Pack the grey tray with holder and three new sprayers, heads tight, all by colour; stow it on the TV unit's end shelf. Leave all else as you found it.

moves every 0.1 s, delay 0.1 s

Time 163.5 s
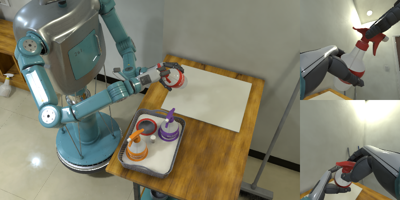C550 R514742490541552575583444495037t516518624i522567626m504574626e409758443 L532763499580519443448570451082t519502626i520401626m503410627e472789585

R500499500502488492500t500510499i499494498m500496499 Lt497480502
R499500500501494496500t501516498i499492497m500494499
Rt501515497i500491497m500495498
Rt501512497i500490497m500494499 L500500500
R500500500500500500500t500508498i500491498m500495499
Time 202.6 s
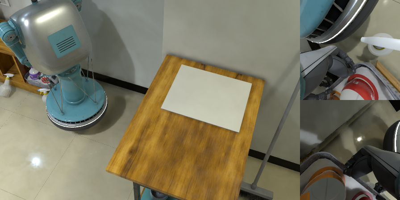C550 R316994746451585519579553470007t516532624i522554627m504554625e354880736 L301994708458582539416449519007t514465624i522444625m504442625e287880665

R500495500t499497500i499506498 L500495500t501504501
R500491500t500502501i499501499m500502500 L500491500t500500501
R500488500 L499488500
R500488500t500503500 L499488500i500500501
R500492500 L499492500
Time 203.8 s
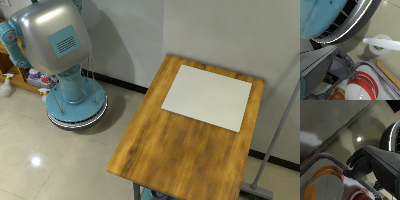C550 R316989746451585519579553470020t515529624i521564626m504564625e363881741 L301989708458582539416449519020t515471625i521436626m504436625e278881659

L501500499
hold
hold
B499500500
B491498500
B478495500
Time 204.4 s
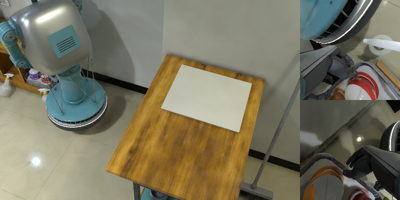C550 R316989746451585519579553470020t515529624i521564626m504564625e364881741 L301989708458582539416449519020t515471625i521436626m504436625e279881659

B464492500
B453491500
B446489500
B445489499
B449490499
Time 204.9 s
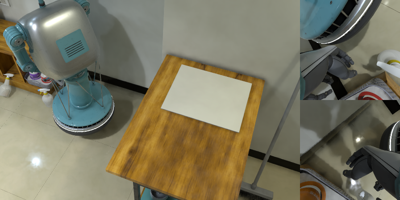C550 R333989734451585519579553470020t515529624i521564626m504564625e380881729 L318989696458582539416449519020t515471625i521436626m504436625e295881647

B458492500
B471494500
B487497500
hold
hold
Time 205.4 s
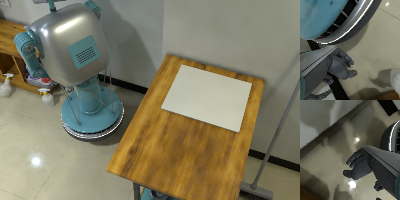C550 R350989722450585519579553470020t515529624i521564626m504564625e397881717 L335989684458582539417448519020t515471625i521436626m504436625e312881635

hold
L500500500
hold
hold
hold
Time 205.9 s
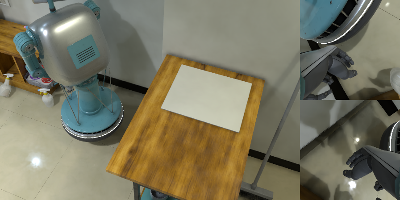C550 R349989723451585519579553470020t515529624i521564626m504564625e397881717 L334989684458582539416449519020t515471625i521436626m504436625e311881635

hold
hold
hold
hold
hold
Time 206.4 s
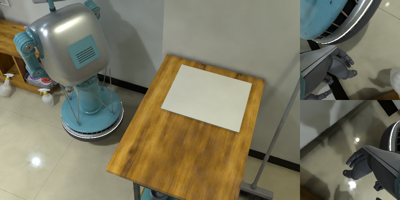C550 R349989723451585519579553470020t515529624i521564626m504564625e397881717 L334989684458582539416449519020t515471625i521436626m504436625e312881635

done
